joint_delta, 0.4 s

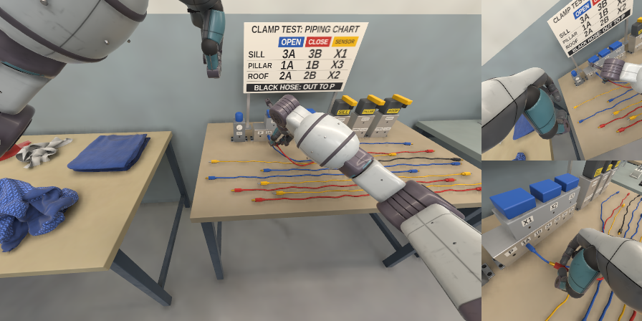R joints 86 34 -50 89 33 -100 111, 886 -226 60, 21 32 -92, 36 -90 -23, 0, tips 25 42 133, 28 69 136, 9 56 79. L joints 122 29 -56 113 67 -115 70, 655 22 429, 0 0 -100, -100 0 0, 13, tips 24 -34 133, 26 -81 135, 8 -55 93. Torso joints 418. Base. Head -4 40. Camera 228 -6 530, 76 -5 -64, -7 -100 0

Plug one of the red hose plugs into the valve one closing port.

R514463510411493440600499t501508496i501492495m500500501 L499500500500500501500499t500501500i500501500m500500500 B500500500
